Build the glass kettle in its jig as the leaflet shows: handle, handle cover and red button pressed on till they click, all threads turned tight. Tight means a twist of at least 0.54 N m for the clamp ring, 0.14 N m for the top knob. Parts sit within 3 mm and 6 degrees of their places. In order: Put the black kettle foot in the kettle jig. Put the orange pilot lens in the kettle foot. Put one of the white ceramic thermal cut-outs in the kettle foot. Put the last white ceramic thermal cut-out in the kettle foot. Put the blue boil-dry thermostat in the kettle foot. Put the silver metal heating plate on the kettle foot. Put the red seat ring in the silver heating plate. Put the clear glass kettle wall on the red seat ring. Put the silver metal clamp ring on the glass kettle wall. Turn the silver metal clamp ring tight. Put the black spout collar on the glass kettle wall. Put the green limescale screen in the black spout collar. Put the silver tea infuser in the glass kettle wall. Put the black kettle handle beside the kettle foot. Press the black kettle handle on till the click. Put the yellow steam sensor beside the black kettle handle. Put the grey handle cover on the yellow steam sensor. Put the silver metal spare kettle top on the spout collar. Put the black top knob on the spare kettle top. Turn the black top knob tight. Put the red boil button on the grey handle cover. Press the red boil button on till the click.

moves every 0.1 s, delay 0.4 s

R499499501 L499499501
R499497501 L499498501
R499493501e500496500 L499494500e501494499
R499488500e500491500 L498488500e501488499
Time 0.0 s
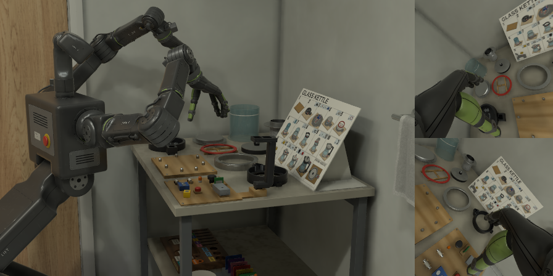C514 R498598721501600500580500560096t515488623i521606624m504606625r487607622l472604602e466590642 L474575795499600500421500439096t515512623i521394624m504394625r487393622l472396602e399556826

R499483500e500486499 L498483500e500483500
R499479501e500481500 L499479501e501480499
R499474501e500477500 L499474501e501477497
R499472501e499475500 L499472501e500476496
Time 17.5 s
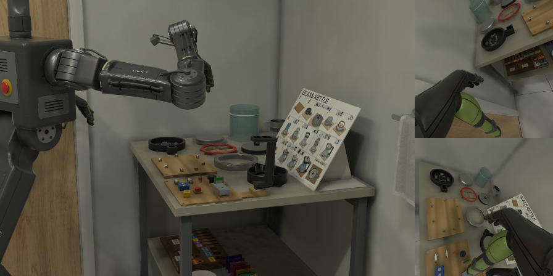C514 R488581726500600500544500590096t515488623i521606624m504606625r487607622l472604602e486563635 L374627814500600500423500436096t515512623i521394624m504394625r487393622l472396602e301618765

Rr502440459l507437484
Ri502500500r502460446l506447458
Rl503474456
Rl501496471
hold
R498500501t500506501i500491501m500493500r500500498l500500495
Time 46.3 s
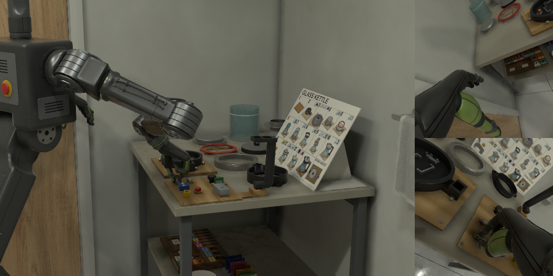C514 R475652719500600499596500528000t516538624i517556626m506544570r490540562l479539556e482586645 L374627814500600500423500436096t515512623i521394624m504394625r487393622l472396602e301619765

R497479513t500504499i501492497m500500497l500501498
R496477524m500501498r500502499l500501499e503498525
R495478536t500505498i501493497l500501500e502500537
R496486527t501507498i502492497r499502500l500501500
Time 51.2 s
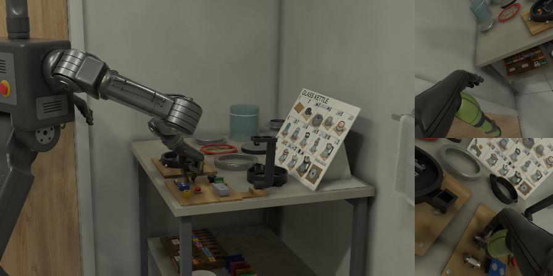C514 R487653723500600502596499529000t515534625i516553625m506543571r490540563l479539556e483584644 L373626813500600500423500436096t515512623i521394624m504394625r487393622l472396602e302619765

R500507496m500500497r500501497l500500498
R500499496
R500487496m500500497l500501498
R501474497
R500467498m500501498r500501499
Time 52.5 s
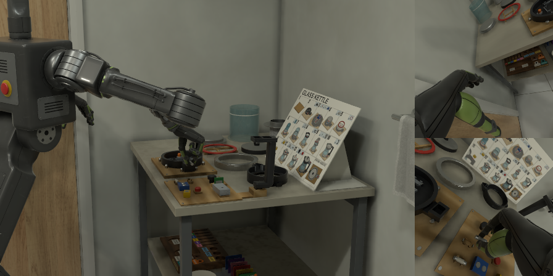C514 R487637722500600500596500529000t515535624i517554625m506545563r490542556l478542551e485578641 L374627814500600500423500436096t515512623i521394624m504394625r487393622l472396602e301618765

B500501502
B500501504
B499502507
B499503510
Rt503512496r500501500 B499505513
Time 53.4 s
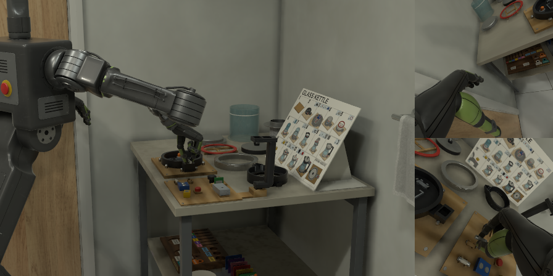C514 R485637725500600500595500531000t515535624i517554625m506545563r490542556l478542551e485578644 L370626814500600500425500434096t515512623i521394624m504394625r487393622l472396602e299618764

B499506517
B499505516
B499504514
B499504511
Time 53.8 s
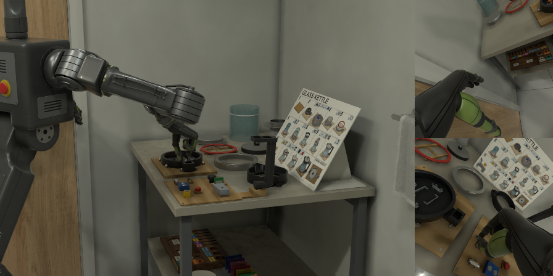C514 R481637732500600500594500535000t515535624i517554625m506545563r490543556l478542551e484578651 L362627816500600500428500431096t515512623i521394624m504394625r487393622l472396602e293618762

B499504509
B499502507
hold
B500500501
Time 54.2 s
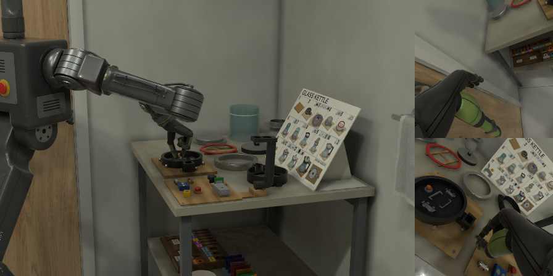C514 R477637738500600500592500540000t515535624i517554625m506545563r490543556l478542551e484578658 L353627817500600500431500428096t515512623i521394624m504394625r487393622l472396602e288619760

B500501501
B500501502
B500501504
B500502505
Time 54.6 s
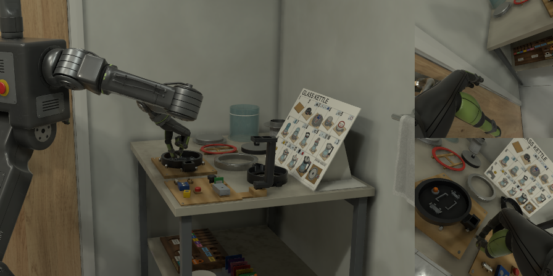C514 R475637741500600500591500541000t515535624i517554625m506545563r490543556l478542551e483578661 L350627817500600500432500427096t515512623i521394624m504394625r487393622l472396602e285619759

B500502506
B499502506
B499502507
B499503508
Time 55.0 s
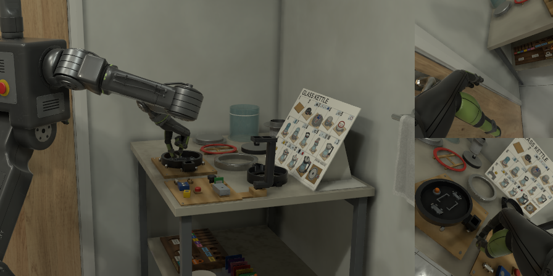C514 R474637742500600500591500542000t515535624i517554625m506545563r490543556l478542551e483578661 L349627817500600500433500426096t515512623i521394624m504394625r487393622l472396602e284618758

Rt503512497 B500503509
B500503509
B499503508
B499503508
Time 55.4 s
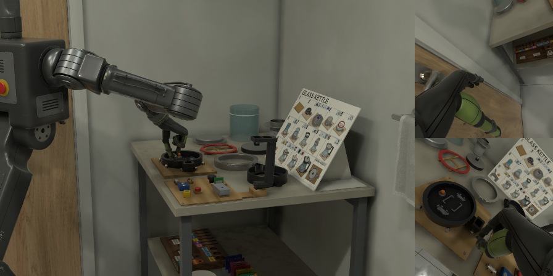C514 R472637744500600500590500544000t515535624i517554625m506545563r490543556l478542551e483578664 L345626817500600500434500425096t515512623i521394624m504394625r487393622l472396602e282619757

B499503508
B500502508
B500502507
B500502506
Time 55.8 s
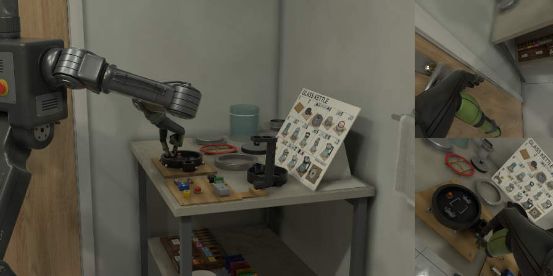C514 R469637748500600500589500546000t516535625i517554625m506545563r490543556l478542551e482578668 L341627817500600500436500423096t515512623i521394624m504394625r487393622l472396602e279618756

B499502505
B499501503
B500501502
R499499499
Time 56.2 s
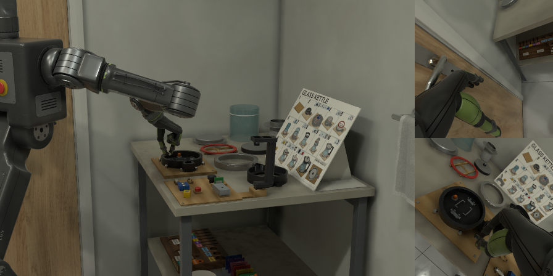C514 R467637751500600500588500548000t516535625i517554625m506545563r490543556l478542551e481578671 L337627817500600500438500422096t515512623i521394624m504394625r487393622l472396602e276619754

hold
hold
hold
R499495503500501500500 L499499499500500500500
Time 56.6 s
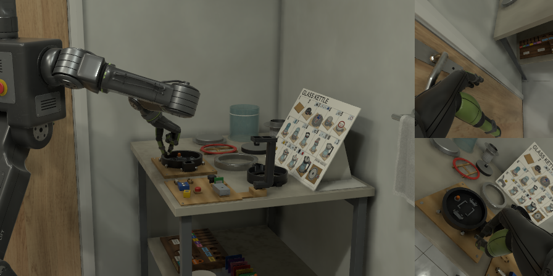C514 R466637752500600500587500549000t516535625i517554625m506545563r490543556l478542551e481578672 L336627816499600500438500421096t515512623i521394624m504394625r487393622l472396602e275619753

R499493509500503500500
R500500522501508500500
R502509534501512500500 L499499500
R503514541500514500500
R502515540501514499500
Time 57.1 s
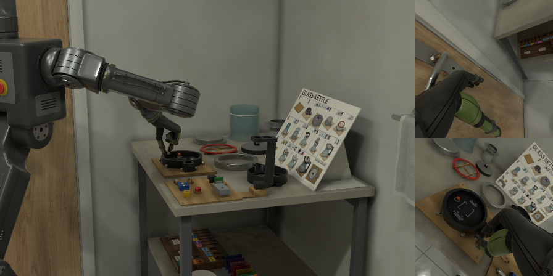C514 R466636753499600500588500548000t516535625i517554625m506545563r490543556l478542551e481578673 L336627816499600501438500421096t515512623i521394624m504394625r487393622l472396602e275619753

R500513530501511499500
R500510517501506500500
R501505506501503500500
hold
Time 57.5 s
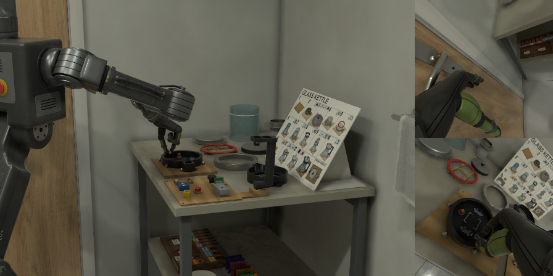C514 R467640768499600501595500532000t516535625i517554625m506545563r490543556l478542551e477584687 L336627817499600501438500421096t515512623i521394624m504394625r487393622l472396602e275619753

R499499499
hold
hold
hold
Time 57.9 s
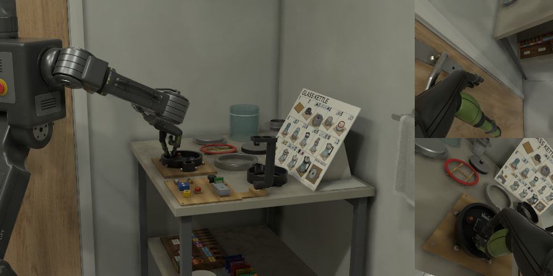C514 R467644774500600502597500523000t516535625i517554625m506545563r490543556l478542551e472588697 L336627817499600501438500421096t515512623i521394624m504394625r487393622l472396602e275619753

R499500498504499499500e503498495
R499500497509498498500
R500500496512498497500
R499501495513498497500
R499501496512498497500
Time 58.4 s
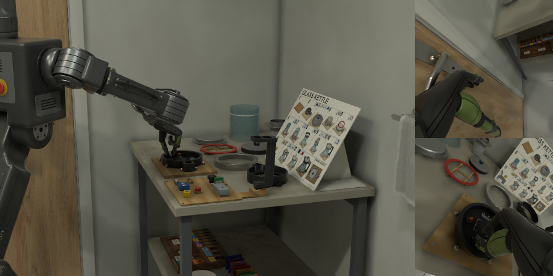C514 R467644774500600502597500523000t516535625i517554625m506545563r490543556l478542551e472588697 L335627817499600500438500421096t515512623i521394624m504394625r487393622l472396602e275619753

R498501496510498498500
R499502498
R500503499
R500502499
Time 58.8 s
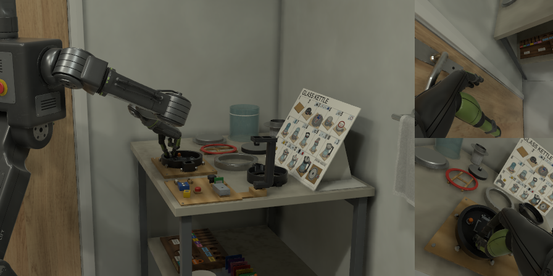C514 R467645774503598518596492526000t516535625i517554625m506545563r490543556l478542551e474589690 L335627816499600500438500421096t515512623i521394624m504394625r487393622l472396602e275619753

R500501498499500499500
R500501499493500498500
R499501502487500496500
R498499503490500497500
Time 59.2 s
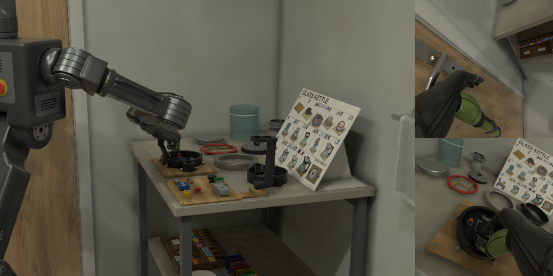C514 R467646774505596526596488527000t516535625i517554625m506545563r490543556l478542551e474590687 L335627816499600500438500421096t515512623i521394624m504394625r487393622l472396602e275619753

hold
hold
hold
R500499499t501507498i501494498
